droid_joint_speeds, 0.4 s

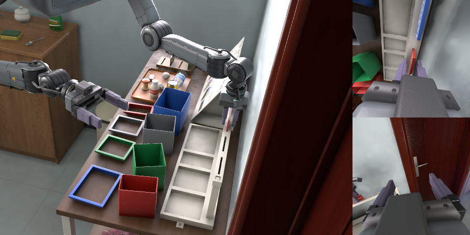R joints -33 19 -12 134 21 -12 6, 438 -246 1195, 100 0 -4, 0 -100 0, 94. L joints 32 -3 -6 64 6 -96 112, 607 188 999, 0 -1 -100, 93 36 0, 26. Torso joints 628. Base. Camera 994 -856 1797, -40 70 -59, 83 56 9

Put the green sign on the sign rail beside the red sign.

[0.00, 0.00, 0.00, 0.00, 0.00, 0.00, 0.00, 0.00, 0.01, 0.03, -0.04, 0.34, 0.04, -0.35, -0.02, 0.73, 0.000, 0.000, 0.000, 0.000]
